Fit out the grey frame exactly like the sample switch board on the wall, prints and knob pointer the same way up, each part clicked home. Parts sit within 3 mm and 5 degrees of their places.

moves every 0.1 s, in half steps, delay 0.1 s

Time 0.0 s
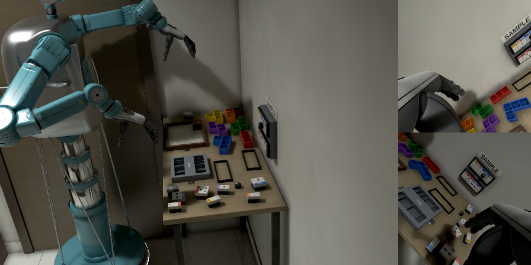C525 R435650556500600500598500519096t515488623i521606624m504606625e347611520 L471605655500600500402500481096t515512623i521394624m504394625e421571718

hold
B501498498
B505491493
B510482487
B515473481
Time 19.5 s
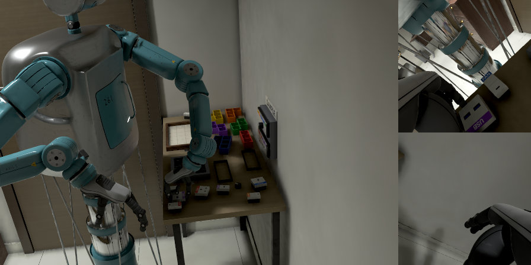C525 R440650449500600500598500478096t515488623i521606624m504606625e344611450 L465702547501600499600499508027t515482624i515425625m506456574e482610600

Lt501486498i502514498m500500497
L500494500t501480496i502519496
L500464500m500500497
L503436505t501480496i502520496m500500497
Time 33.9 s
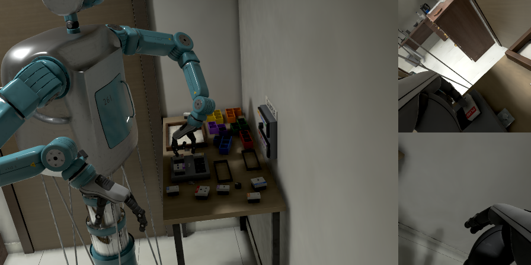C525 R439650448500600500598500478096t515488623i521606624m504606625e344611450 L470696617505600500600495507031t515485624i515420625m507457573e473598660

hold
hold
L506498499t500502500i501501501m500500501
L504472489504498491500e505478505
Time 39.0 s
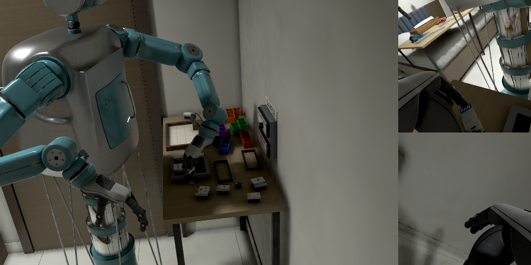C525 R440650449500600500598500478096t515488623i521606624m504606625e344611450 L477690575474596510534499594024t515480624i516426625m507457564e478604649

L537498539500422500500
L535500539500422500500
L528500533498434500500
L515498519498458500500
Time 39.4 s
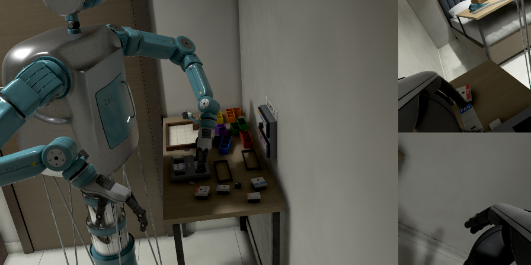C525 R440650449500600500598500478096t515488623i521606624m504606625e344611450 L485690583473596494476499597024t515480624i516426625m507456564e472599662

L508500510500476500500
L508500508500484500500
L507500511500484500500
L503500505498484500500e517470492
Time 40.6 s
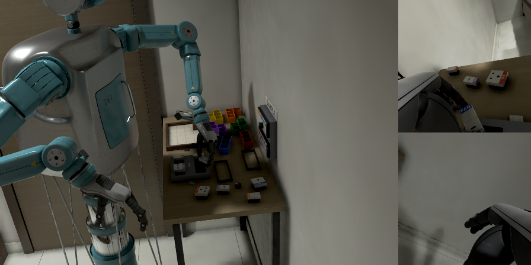C525 R440650449500600500598500478096t515488623i521606624m504606625e344611450 L490690592481596479428501570024t515480624i516426625m507456563e476586661

L497500542498436500500e459520544
L487502552498424502500e437536557
L472502557500420502500e427546557
L466502551500428500500e435546541
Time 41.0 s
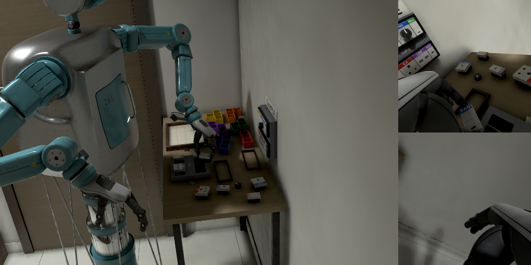C525 R440650449500600500598500478096t515488623i521606624m504606625e344611450 L489690601492596472404500527024t515480624i516426625m507456563e464592672

L469506536500446500500e456538522
L480508519500466500500e477526507
L489504507
L498502500500496498500
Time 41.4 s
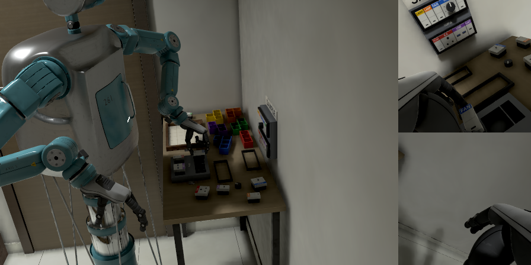C525 R440650449500600500598500478096t515488623i521606624m504606625e344611450 L484691607502596471400499492024t515480624i516426625m507456563e458598675

L500500498
hold
hold
L502508498501502504500
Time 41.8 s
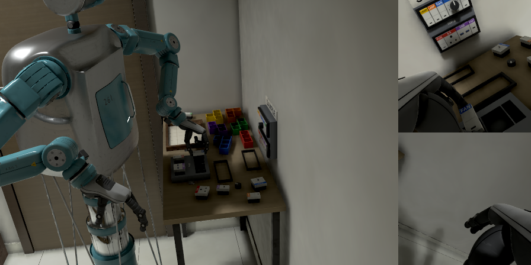C525 R440650449500600500598500478096t515488623i521606624m504606625e344611450 L483691607503596471400500492024t515480624i516426625m507456563e458598675

L502516498501502506500
L502520498
L500522498
L500518500
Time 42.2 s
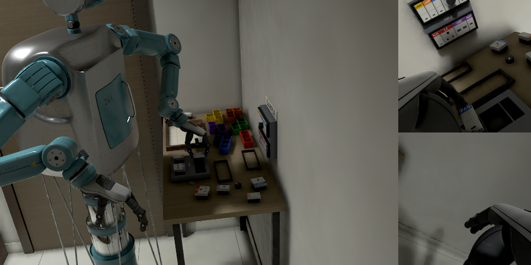C525 R440650449500600500598500478096t515488623i521606624m504606625e344611450 L484694607500596472400498492024t515480624i516426625m507456563e459600673

L500516500
L500518500
L500520500
L500514500
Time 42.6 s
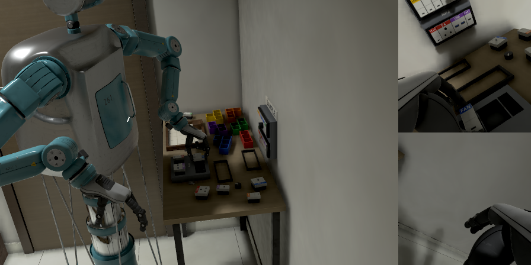C525 R440650449500600500598500478096t515488623i521606624m504606625e344611450 L484698607500596471400498492025t516481624i516427625m507456563e459602672

hold
L500506498
hold
Lt501485497i501514497m500499499
L500504500t500495499i500505499m500500499
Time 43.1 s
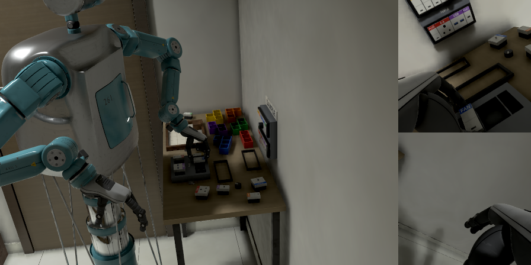C525 R440650449500600500598500478096t515488623i521606624m504606625e344611450 L484699607500596472400498492026t515482624i515427625m507455563e459603671

Lt500501500i500499500m500501500
Lt500501500m500501501
Lt500501500i500498500
Lt500502500i500498500
Lt500502500i500498500
hold
L500496498502500500500i500499500m500500504
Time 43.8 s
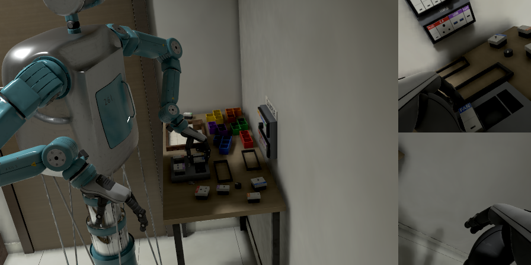C525 R440650449500600500598500478096t515488623i521606624m504606625e344611450 L484699607500596472400498492030t515485624i516423625m507456564e460603671

L495478497508500500500i500499500m500500506
L491462496515500503500m500501507
L482472494522500505500i500499500m500500506
L474492492526500505500
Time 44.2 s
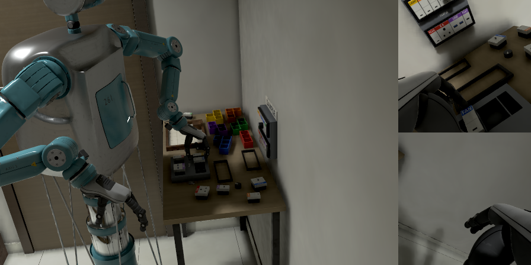C525 R440650449500600500598500478096t515488623i521606624m504606625e344611450 L482694607499598479400497492030t515485624i516422625m507457570e461601671

L469500490528502504500m500499503
L472504492526502505500
L483512496517500502500
L493520497
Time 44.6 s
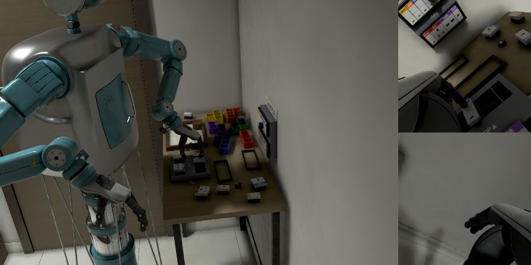C525 R440650449500600500598500478096t515488623i521606624m504606625e344611450 L476694605496600498400496493031t515485624i515422625m507456574e465606664

L494528499
L492538502i500499501
L490538502
L500500502500500502500i501497502
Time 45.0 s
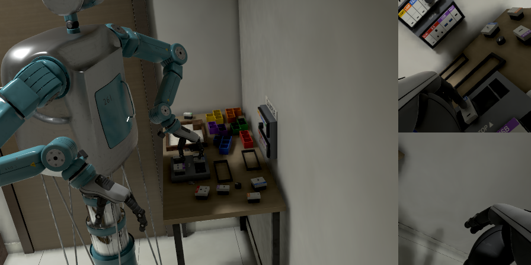C525 R439650448500600500598500478096t515488623i521606624m504606625e344611450 L477696605500600499400500492030t515485624i514424624m507456574e465608663

Li501497503
hold
Li501500500
L500504500
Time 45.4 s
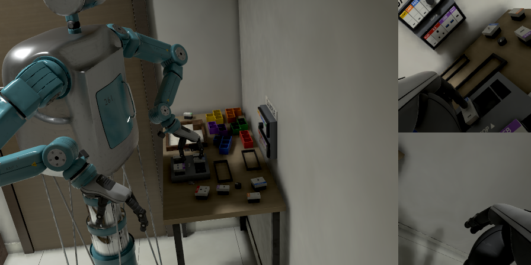C525 R440650449500600500598500478096t515488623i521606624m504606625e344611450 L477695605500600499400500492032t515485624i515421626m507456574e465608664

L502500500
L500488500i500501500
L500480500
L500486500
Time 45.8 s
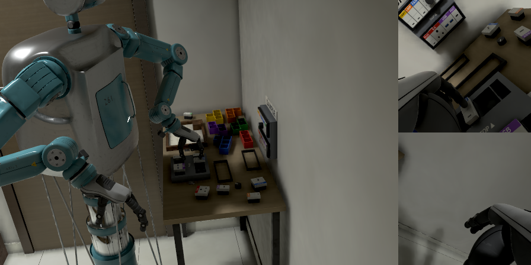C525 R440650449500600500598500478096t515488623i521606624m504606625e344611450 L477693605499600499400499492031t515485624i515421626m507456574e465607665

hold
hold
L497508503500500508500
L493516506501500512500
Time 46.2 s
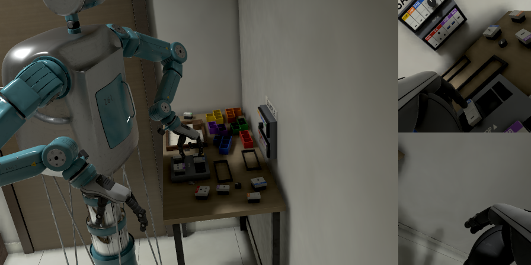C525 R440650449500600500598500478096t515488623i521606624m504606625e344611450 L476693605498600499400498492031t515485624i515422626m507456574e464606665

L493518506500500510500e505496497
L496520501
L492532502
L488544503
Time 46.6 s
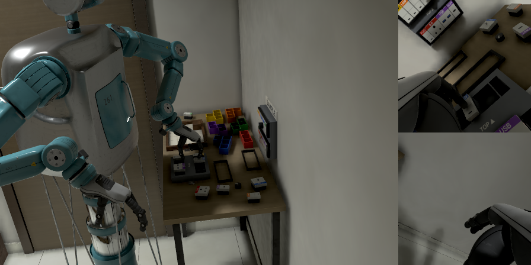C525 R440650448500600500598500478096t515488623i521606624m504606625e344611450 L476695606494600499401494492031t515485624i514423625m507456574e465606664

L484544503i501497501
L488536503
L502502500500500502500t500499500
Li502496501
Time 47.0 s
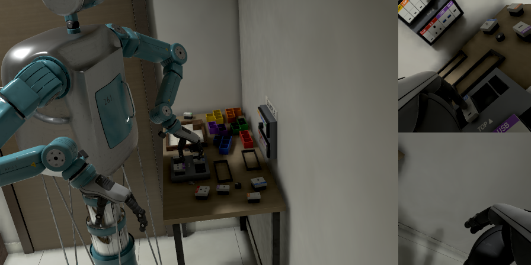C525 R440650449500600500598500478096t515488623i521606624m504606625e344611450 L476696606496600499400496491030t515485624i515424625m507456574e465608664

Li501497501
Li500498500
hold
L500498500t499503500i500496500
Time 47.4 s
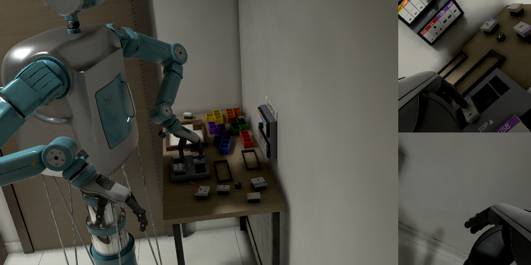C525 R440650449500600500598500478096t515488623i521606624m504606625e344611450 L476696606496600499400496491031t516485624i515422625m507456574e465608664

L506478490500502502500i500495500
L515458474500504500500t500502500i500497500
L533462446500510498500i500501500
L549478417500514498500e547502443
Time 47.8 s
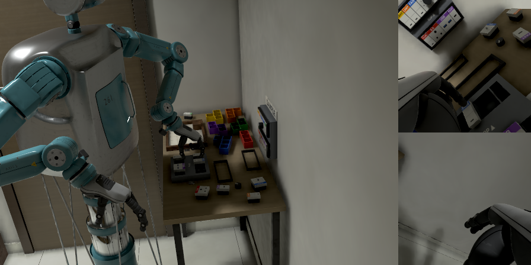C525 R440650449500600500598500478096t515488623i521606624m504606625e344611450 L478691602496600499400496494035t515487624i515418625m507456574e468606662

L558492403500514498500e555506424
L558498401500514498500e548508420
L558498401500516498500e540508421
L558498401500516498500e536504420
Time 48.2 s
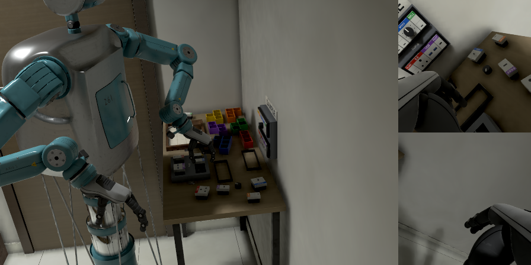C525 R440650449500600500598500478096t515488623i521606624m504606625e344611450 L491689581497600500400497505034t515487624i515419625m507456574e478607645

L558502401500516498500e529504420
L555506406500514498500e522504421
L540514432500510498500e511508440
L522520462500506498500e502510463
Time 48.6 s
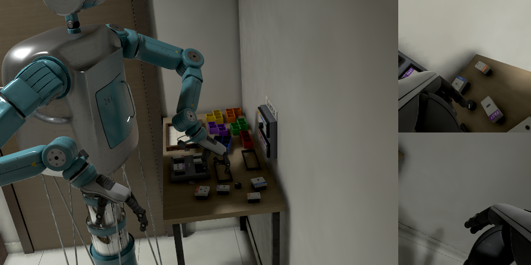C525 R440650449500600500598500478096t515488623i521606624m504606625e344611450 L503690561499600500401499516034t515487624i515419625m507456574e483608629

L507516486
hold
L500502500
L500500500
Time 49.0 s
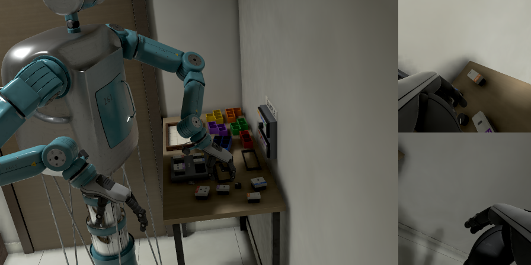C525 R440650449500600500598500478096t515488623i521606624m504606625e344611450 L505692558499600500401499517034t515487624i515419625m507456574e483610627

L500504500
L500522500
L500538500500502500500
L498540500
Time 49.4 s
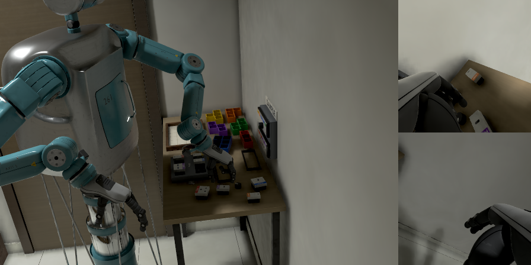C525 R440650449500600500598500478096t515488623i521606624m504606625e344611450 L505697558499600500402499518034t515487624i515419625m507456574e482612626

L498532500
L500522500
L500514500
hold
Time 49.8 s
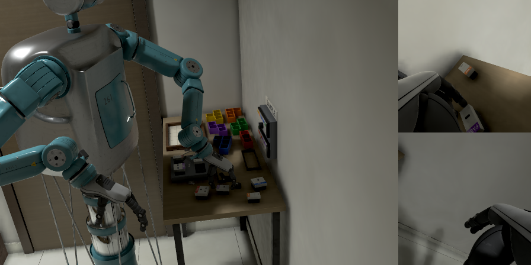C525 R440650449500600500598500478096t515488623i521606624m504606625e344611450 L505702558499600500402499518034t515487624i515419625m507456574e480615625

hold
hold
Lt500495500i500505500
hold
Lt500495500i500505500
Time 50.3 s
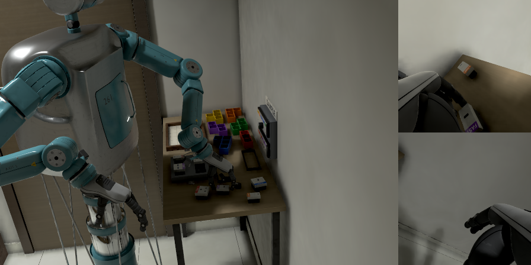C525 R440650449500600500598500478096t515488623i521606624m504606625e344611450 L505702558499600500402499518029t515484624i515423625m507456574e480615625

Lt500496500i500505500
Lt500496500i500505500
Li500504499
Lt500489498i501511498m500500497
Lt501482496i502518496
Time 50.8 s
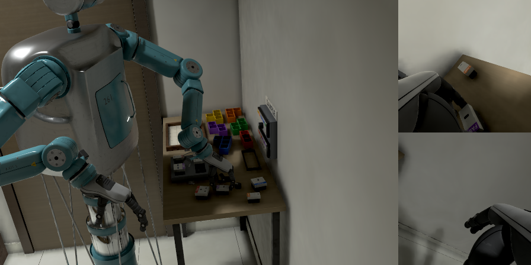C525 R440650449500600500598500478096t515488623i521606624m504606625e344611450 L505702558499600500402499518026t515482624i515426625m507456574e480615625

L500482502t501481496i502518496m500500497e509486504
L501446504t501480495i502520495m500500497e518468516
L501436512500516500500t501480496m500500497e519454539
L495454526500546500500m500500497e513448561
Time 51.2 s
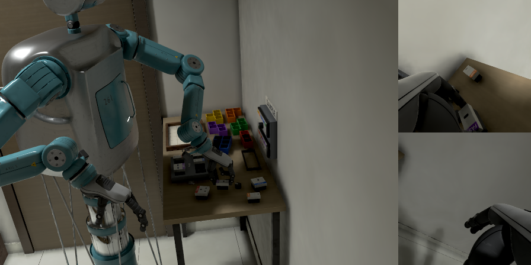C525 R440650448500600500598500478096t515488623i521606624m504606625e344611450 L505693559500600500403500522024t515480624i514426625m507456569e483609629

L490476539500570500500m500500497e504444575
L484488547500580500500e498444574
L475496546498582502500m500500497e497444562
L470500541498582502500e501446543
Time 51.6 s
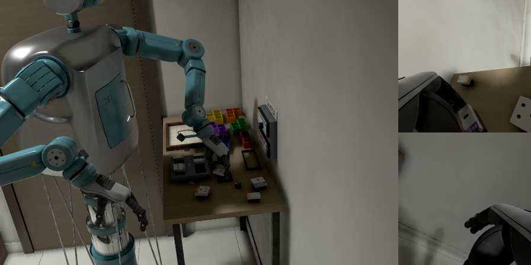C525 R440650449500600500598500478096t515488623i521606624m504606625e344611450 L501690568499600500429500571024t515480624i514426625m507456566e483598644

L467500538500582500500m500500497e508444519
L465500534500582500500
L462500531500582502500
L461500525500584502500
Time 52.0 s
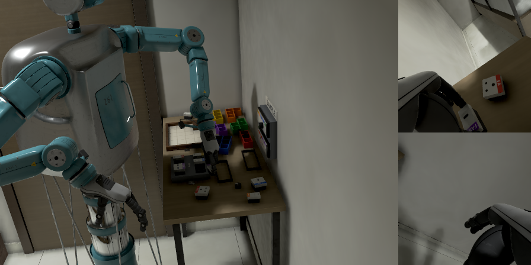C525 R440650449500600500598500478096t515488623i521606624m504606625e344611450 L493690576500600499483500599024t515480624i514426625m507456563e485586645

L462500521500582500500e517472466
L462502521500580500500e512488471
L458502524502580500500e509496475
L455500520502580500500e508500474
